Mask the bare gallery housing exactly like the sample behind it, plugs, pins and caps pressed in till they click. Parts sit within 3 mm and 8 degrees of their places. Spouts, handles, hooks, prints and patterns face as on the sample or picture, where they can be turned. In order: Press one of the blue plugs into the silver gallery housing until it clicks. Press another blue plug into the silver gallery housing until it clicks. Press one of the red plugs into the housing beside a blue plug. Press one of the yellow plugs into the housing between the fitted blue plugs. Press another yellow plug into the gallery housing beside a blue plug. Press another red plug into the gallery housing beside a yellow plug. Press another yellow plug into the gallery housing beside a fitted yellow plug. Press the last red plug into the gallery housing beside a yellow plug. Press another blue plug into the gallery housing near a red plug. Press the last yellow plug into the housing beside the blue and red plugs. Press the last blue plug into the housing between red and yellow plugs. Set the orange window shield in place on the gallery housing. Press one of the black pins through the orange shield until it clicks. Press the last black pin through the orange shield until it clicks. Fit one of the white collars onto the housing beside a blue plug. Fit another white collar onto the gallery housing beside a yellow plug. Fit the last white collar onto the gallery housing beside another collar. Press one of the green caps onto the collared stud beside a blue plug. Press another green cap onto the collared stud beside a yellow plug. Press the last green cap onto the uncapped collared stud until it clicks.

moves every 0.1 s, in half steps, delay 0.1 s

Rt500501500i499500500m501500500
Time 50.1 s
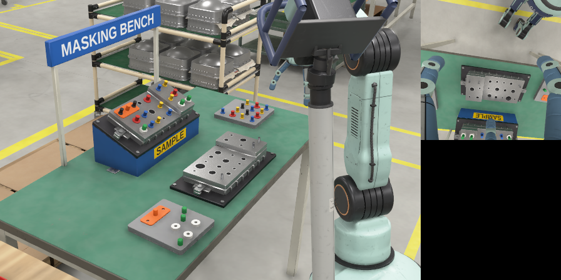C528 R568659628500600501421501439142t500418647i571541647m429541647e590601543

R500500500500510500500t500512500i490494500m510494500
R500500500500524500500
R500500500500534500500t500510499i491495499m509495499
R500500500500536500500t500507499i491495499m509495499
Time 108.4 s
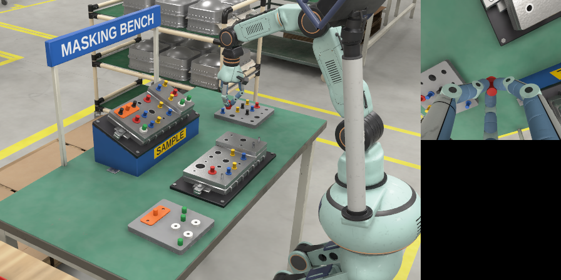C528 R521706708500600501400500495009t500489646i511507646m488506646e583612657

R478500397499496499500
R480500395497494500500
R483502398499494501500
R481506397500494500500
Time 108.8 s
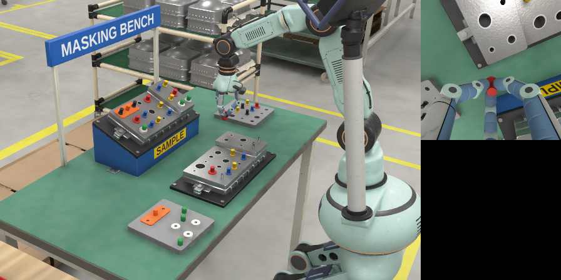C528 R516706685500600501400500491009t500489646i511507646m488506646e586609649

R480514395
R481524402497496500500t500507497m511495494
R484536419497496500500
R488546438
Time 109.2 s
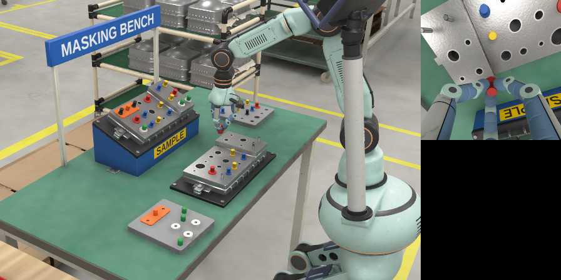C528 R511711660500600501401500487009t500489646i512507646m488506646e585608643

R493544467499498501500
R499534487
R500516497t500506497i491495495m509496495
Rt500504498i493496497m508497496
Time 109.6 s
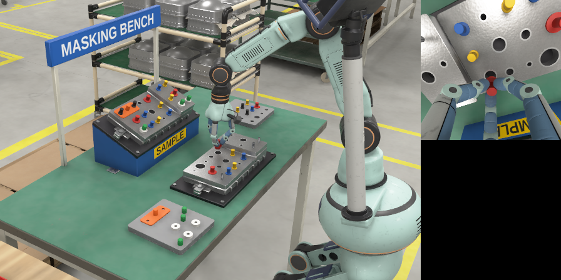C528 R510719654500600500401500486009t500489646i512506646m488506646e582609643

R500500500
hold
Rt500506497i490495495m509496495
R501504501t500510495i485492492m514493492
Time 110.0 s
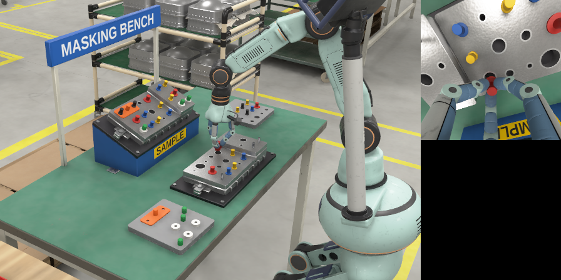C528 R510719653500600500401500486010t500489646i512507647m489507646e582609643

R503508503i485492491
R503510503t500510495i485492491m515492491
R501510501
R501514501
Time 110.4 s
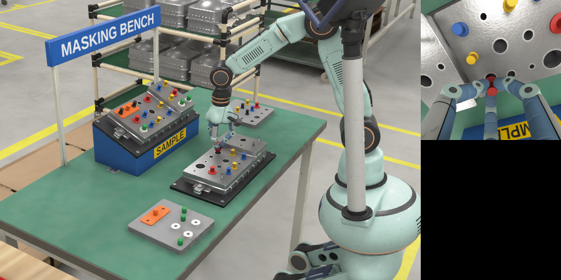C528 R510721654500600500401500486009t500489646i512506646m489507646e582610643

R499520501
R499522501
R500524500t500511495i484492491
R500526500t500512493i482491489m517491489
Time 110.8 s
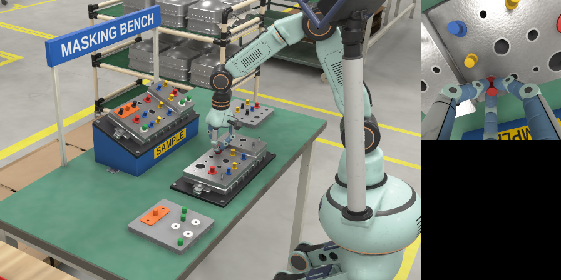C528 R510724654499600500401500486008t500489646i512506646m489506645e580611644

R500532500t500515492i480489487m518490488
R500526500t500515491i479489486m519489487
Rt500515492i480489487
R500518500
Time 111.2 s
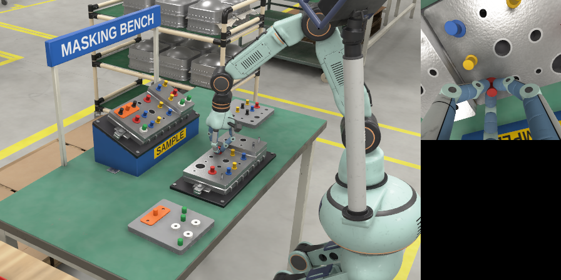C528 R510725654499600500401499486008t500490645i511506645m489506645e579611644

R500510500
R500502500
R500496500
R500494500
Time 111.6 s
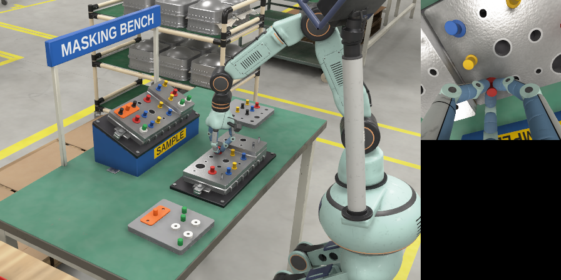C528 R510725654500600500401500486008t500489645i511506645m489506645e579611644

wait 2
R500498500t500508496i489494494m510494494
R500502500t500500499i499500500m501500500
Rt500498500i502501500m498501500
R500498500t500496500i503502500m497502500
R500488500t500496500i504502500m497502500
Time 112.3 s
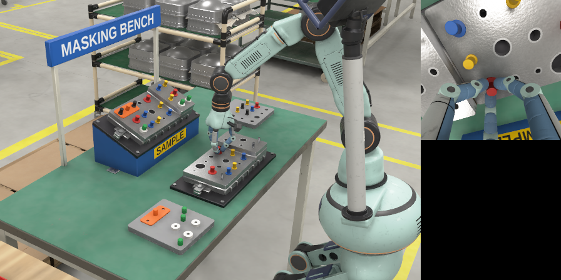C528 R510725654500600500401500486012t500487646i513507646m487507646e579611644

R500474503
R501464510t500497500
R504460524t500496501i502502501m498502501
R510466552t500496501m498502501
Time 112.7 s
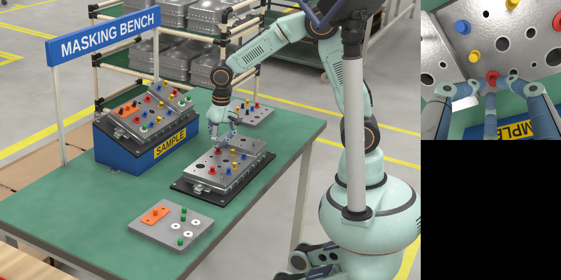C528 R511719656500600500401500486020t500483646i516508646m484509646e582609644

R517476579
R522486595500502500500i501501500
R523492602t500499500m499500500
R523496605501502499500
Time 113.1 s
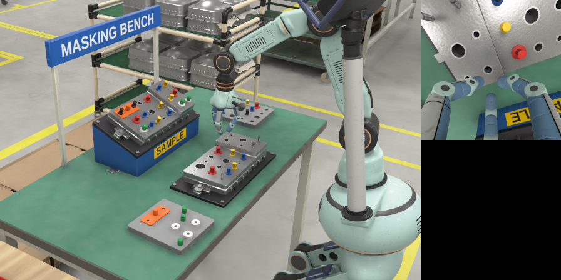C528 R515714673499600500401499487024t500480647i518510647m483510647e585608646

R522500609501502499500m499500500
R522502609
R523500607500502500500
R524500609
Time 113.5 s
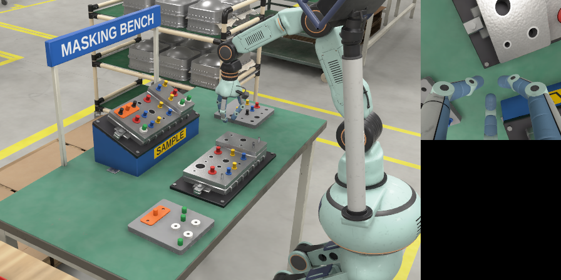C528 R520714697500600499401500488026t500479646i518510647m482510647e584611653

R523500605503502500500
R523500605503504500500
R522500606
R523502607
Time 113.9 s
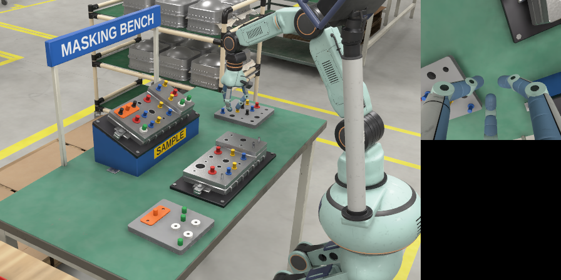C528 R525714721500600499400500490026t500479646i518510647m482510647e581615663

R523504607501502499500
R523512605
R522522600501502501500
R520534588
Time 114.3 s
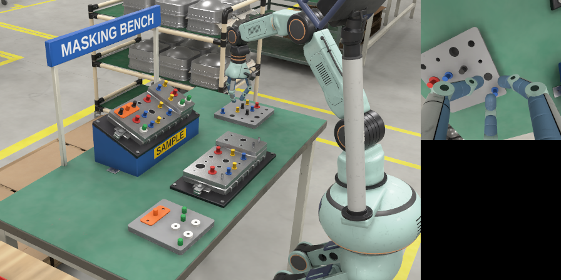C528 R531715745500600499400500491026t500479646i518510647m482510647e578624676

R514544568503502500500
R507542538
R503534517
R501518504
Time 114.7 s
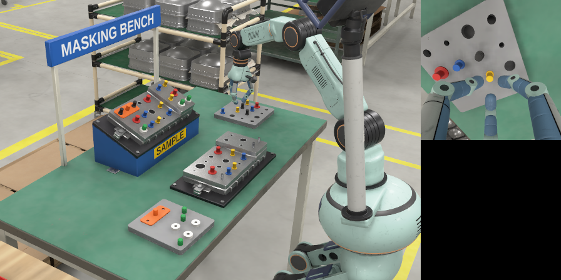C528 R534724757500600500400500492026t500479646i518510647m482510647e577633687

R500506500
hold
hold
R500514500
R501528501t500505500i496497500m505498500
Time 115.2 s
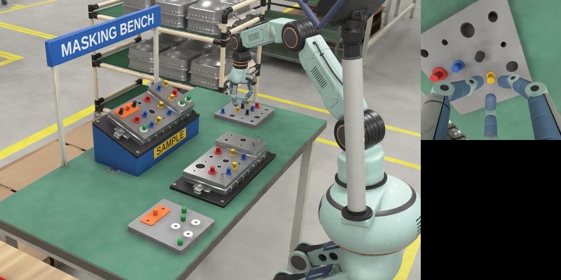C528 R534726757500600500400500492026t500479646i518510647m482510647e576634687

R501536501
R500534500t500505500i495497500m505498500
R500520500t500505500i495498500m505497500
Rt500505500i495498500m504497500
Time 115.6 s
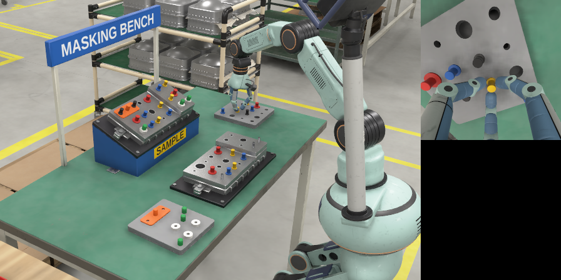C528 R534732758500600500400500492017t500484646i514508647m486508647e575636689

Rt500505500i495497500m505497500
Rt500501500i499499499m501499499
Rt500503498i495497497m505497497
R500498500t500506496i491495494m509495494
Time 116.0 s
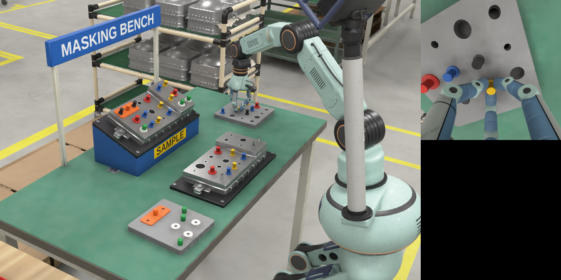C528 R534733758500600500400500492010t500488647i511507648m489507648e575636689

R500488500t500509495i489493493m512493493
R500472500t500508496m511494494
R500450494500498500500i490494494
R499432484500496500500
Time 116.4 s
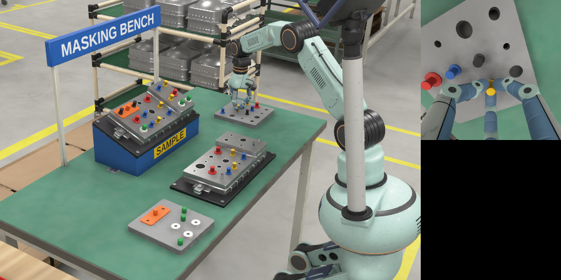C528 R534729757500600501400500492007t500488646i510506646m490506646e576634687

R498426465500494500500
R498428442500492500500
R497444421499490499500
R497462410499490499500
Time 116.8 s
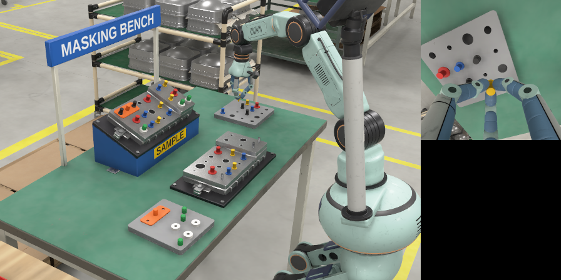C528 R533715750500600501401500488007t500488646i510506646m490506646e579626680

R495478402499490499500
R498488397499488501500
R498496397499486501500
R497500395499488499500
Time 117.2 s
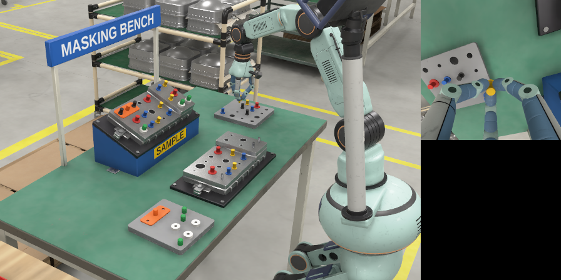C528 R533709729500600501402500479007t500488646i510506646m490506646e584615665

R495500397499488499500
R495500397499486499500
R497500398497488500500
R497500398497488500500
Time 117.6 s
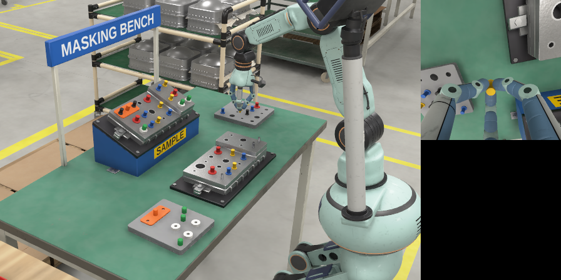C528 R532709705500600501405500470007t500488646i510506646m490506646e590608653

R495500400499488499500
R497502398500488500500
R497504398499488501500
R497506401497490500500
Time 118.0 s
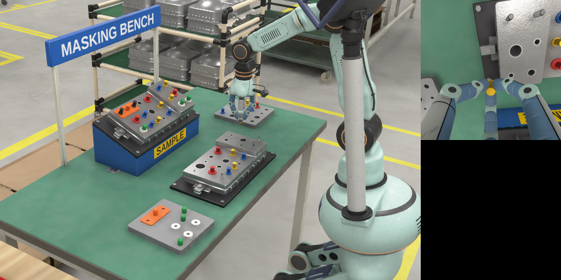C528 R531709683500600501408501461007t500488646i510506646m490506646e597604644

R497510410497492500500
R497516424497494500500
R498520448499496499500
R498518473
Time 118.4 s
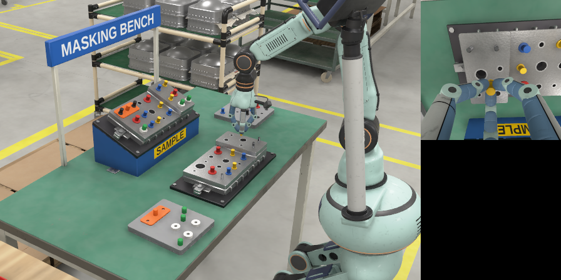C528 R530712661500600501411500455007t500488646i510506646m490506646e600603641

R499512490499498501500
R500504497
hold
hold
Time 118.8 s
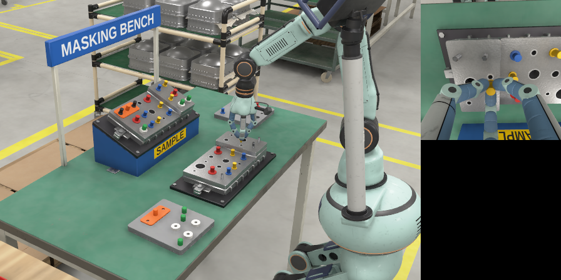C528 R530714659500600500411500454007t500488646i510506646m490506646e600603641

R500508503t500510495i488492493m513494492
R500516503t500515492i482489488m520490487
R501520501t500516491i481488487m521489486
R501522501
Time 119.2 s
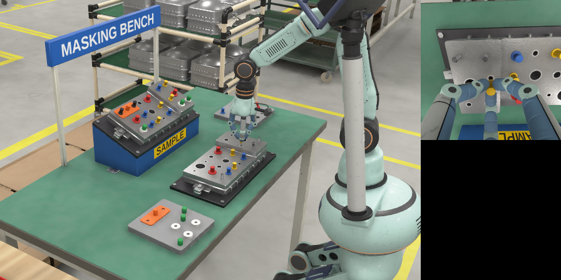C528 R530716659500600500411500454007t500489646i510506646m490506646e599603641

R500522500i480488486
R500522500
R500526500
R500530500
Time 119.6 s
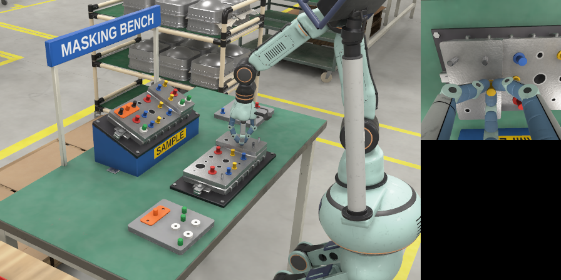C528 R530720659499600500411500454006t500489645i510506645m491506646e597604642

R500524500
hold
R500514500
R500508500
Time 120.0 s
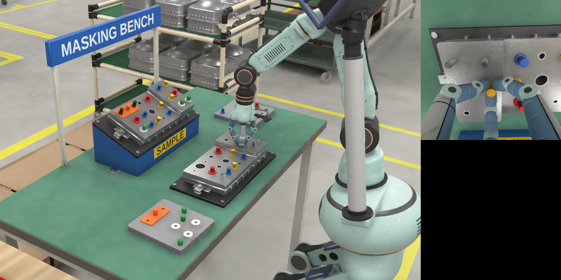C528 R530721659499600500411499454006t500489645i510505645m491506645e596604642

R500500500
R500496500
R500496500
R500496500
hold
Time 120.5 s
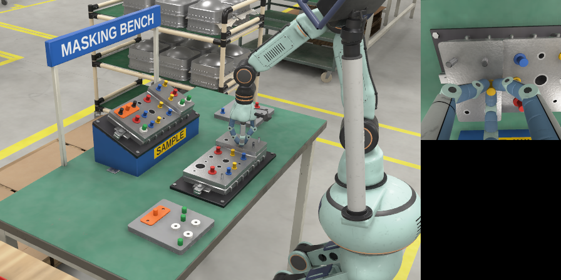C528 R530720659500600500411500454008t500488646i511506646m490506646e596604642

hold
R500498500t500508496i489494494m511494494
R500500500t500501500i499500500m501500500
Rt500498500i502501500m498501500
R500498500t500496500i503502500m497502500
R500488500t500496499i503502499m497502499
R500474503
R501464510500502500500t500498500i502501500m497501500
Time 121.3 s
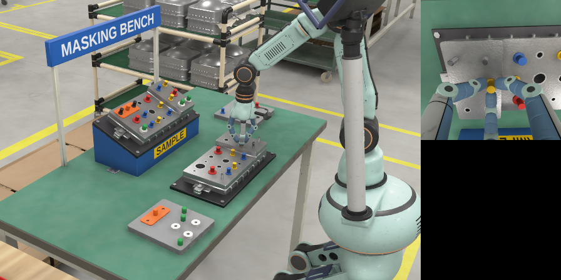C528 R530718659499600500411500454015t500484645i513508646m487508646e597604642

R506462523500504500500t500495501i505503501m495503501
R511466551499508499500t500495501m495502501
R517476579499516499500t500496501
R520486596501522499500m498501500
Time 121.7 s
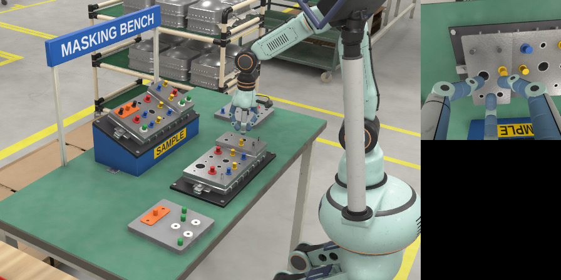C528 R532711668500600500409499458025t500479646i518510646m482510646e601603641

R522492603501524499500
R522498603500526500500
R523500607503528500500
R523500607503530500500
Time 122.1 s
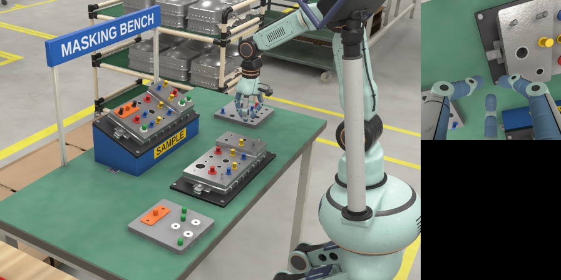C528 R537709691500600499403499477027t500479647i519511647m481511646e598604644

R522500606501532499500
R523500607501532499500
R522502606501534499500
R522500606503534500500
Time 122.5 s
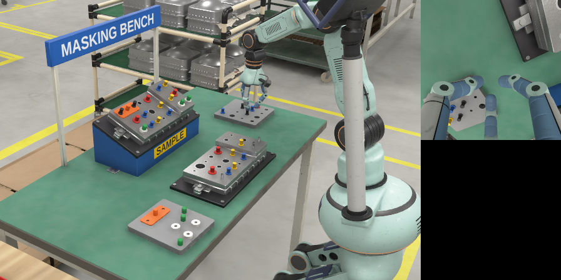C528 R542709714500600499400500500027t500479647i519511647m481511646e593607653

R522500609503534500500
R522500606501532499500
R523502607501532499500
R523506607501530501500
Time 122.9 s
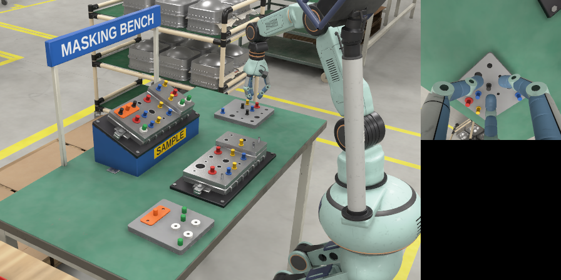C528 R547708738500600499403500526027t500479647i519511647m481511646e588614667

R522512603501528501500
R522524603501528499500
R520538596501526499500
R514552573503522500500
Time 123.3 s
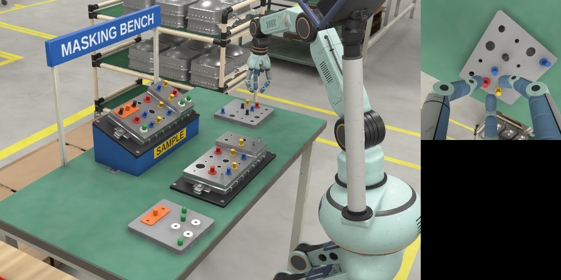C528 R552712761500600499411501546027t500479647i519511647m481511646e586624683

R510562549503518500500
R504552524503512500500
R501536510501506501500
R501518501
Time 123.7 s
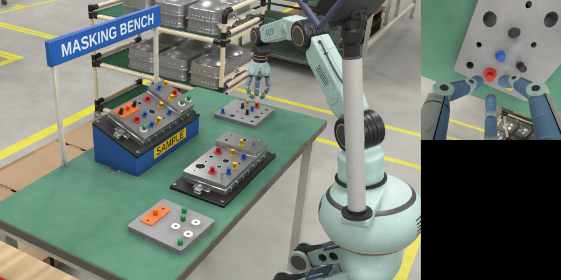C528 R554724771500600500418500557027t500479647i519511647m481511646e585634693

R500506500
hold
hold
R501514499
R504530499t500505500i496498500m504498500
